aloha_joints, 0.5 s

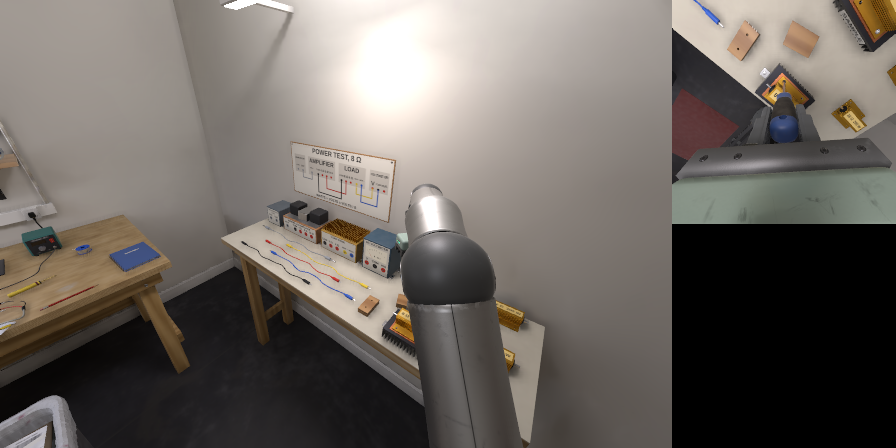R joints -23 33 -32 75 17 77 154, 615 24 222, -2 0 -100, 29 -96 0, 31. Torso joints 494. Base. Camera 22 163 684, 87 13 -47, 14 -99 0
[-0.395, 0.579, -0.560, 1.313, 0.298, 1.352, 2.683, 0.28, 0.494, 0.000, 0.000, 0.000]

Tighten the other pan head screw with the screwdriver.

[-0.419, 0.586, -0.603, 1.318, 0.327, 1.353, 2.878, 0.20, 0.494, 0.000, 0.000, 0.000]
